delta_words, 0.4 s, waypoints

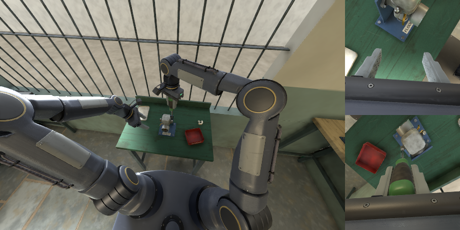R -4 455 426, 0 100 0, -76 0 64, 29. L -163 571 389, 47 87 17, 34 0 -94, 70. Base. Head 9 52. Camera 1534, 0 79 61, 100 0 0

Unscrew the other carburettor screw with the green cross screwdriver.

R up 1 away 2 cw 55 close 10 L right 0 tipaway 0 B500500500 E501500
